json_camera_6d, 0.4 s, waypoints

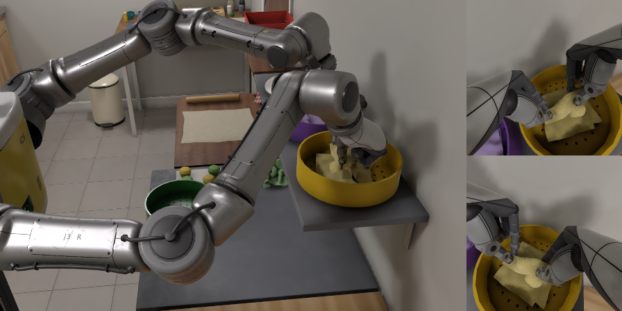R 237 9 929, -15 55 82, 99 9 12, 0, tips 17 41 134, 18 58 135, 7 48 70, -11 46 62. L 231 -37 984, -13 94 31, -99 -12 -6, 0, tips 18 -45 134, 18 -60 135, 7 -49 68, -11 -47 60. Base. Camera 919, -3 -84 -54
{"right": {"position": [0.237, 0.009, 0.929], "rotation": [0.003, -0.829, 0.559, 0.989, 0.085, 0.120], "gripper": 0.000, "thumb": [0.017, 0.041, 0.134], "index": [0.018, 0.058, 0.135], "middle": [0.007, 0.048, 0.070], "ring": [-0.011, 0.046, 0.062]}, "left": {"position": [0.231, -0.037, 0.984], "rotation": [0.024, 0.320, -0.947, -0.991, -0.117, -0.065], "gripper": 0.000, "thumb": [0.018, -0.045, 0.134], "index": [0.018, -0.060, 0.135], "middle": [0.007, -0.049, 0.068], "ring": [-0.011, -0.047, 0.060]}, "base": [0.000, 0.000, 0.000]}

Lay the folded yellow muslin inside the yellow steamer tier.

{"right": {"position": [0.231, 0.022, 0.937], "rotation": [-0.005, -0.812, 0.583, 0.980, 0.111, 0.164], "gripper": 0.000, "thumb": [0.018, 0.048, 0.132], "index": [0.019, 0.053, 0.133], "middle": [0.007, 0.048, 0.070], "ring": [-0.011, 0.046, 0.062]}, "left": {"position": [0.223, -0.019, 0.995], "rotation": [0.054, 0.295, -0.954, -0.983, -0.154, -0.103], "gripper": 0.000, "thumb": [0.019, -0.058, 0.129], "index": [0.020, -0.047, 0.131], "middle": [0.007, -0.048, 0.068], "ring": [-0.011, -0.046, 0.061]}, "base": [0.000, 0.000, 0.000]}
